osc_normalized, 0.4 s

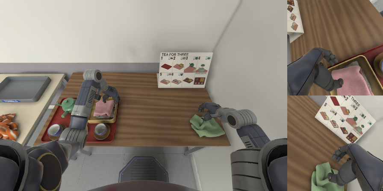R 385 -355 172, 0 0 -100, 100 0 0, 40, tips 14 19 124, 24 74 125, 6 74 126, -10 41 66, -22 39 59. L 494 225 146, -5 38 -92, -18 90 39, 48, tips 15 -15 124, 24 -78 125, 6 -79 125, -10 -40 66, -21 -39 60. Base. Head 0 54. Camera 105 -1 766, 58 0 -81, 0 -100 0

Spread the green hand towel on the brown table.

[0.000, 0.000, 0.000, 0.000, 0.000, 0.000, 0.17, 0.000, 0.000, 0.000, 0.000, 0.000, 0.000, 0.000, 0.000, 0.000, 0.000, 0.000, 0.000, 0.000, 0.000, 0.000, -0.041, -0.170, 0.132, -0.153, -0.053, 0.279, -0.04, 0.000, 0.000, 0.000, 0.000, -0.006, 0.000, 0.000, -0.007, 0.000, 0.000, 0.000, 0.000, 0.000, 0.000, 0.000, 0.000, 0.000, 0.000, 0.000, 0.000]
